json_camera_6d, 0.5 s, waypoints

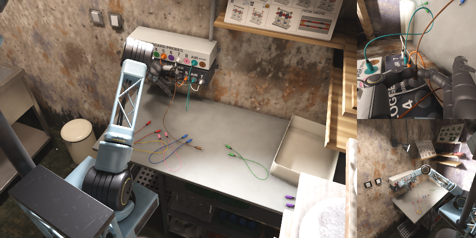R -4 -215 1605, 91 39 15, -36 53 77, 4, tips 0 -16 156, 30 102 174, 0 11 159, -30 95 176. Base. Camera 1239, -2 -70 -72
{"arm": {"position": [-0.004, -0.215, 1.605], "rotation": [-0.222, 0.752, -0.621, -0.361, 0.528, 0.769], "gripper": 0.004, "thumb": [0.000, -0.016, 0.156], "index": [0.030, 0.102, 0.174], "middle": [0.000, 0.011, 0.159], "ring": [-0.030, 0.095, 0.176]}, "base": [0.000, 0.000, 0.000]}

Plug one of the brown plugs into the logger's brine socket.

{"arm": {"position": [0.003, -0.219, 1.610], "rotation": [-0.221, 0.752, -0.621, -0.361, 0.528, 0.769], "gripper": 0.000, "thumb": [0.000, 0.000, 0.146], "index": [0.030, 0.108, 0.170], "middle": [0.000, -0.017, 0.139], "ring": [-0.030, 0.095, 0.176]}, "base": [0.000, 0.000, 0.000]}
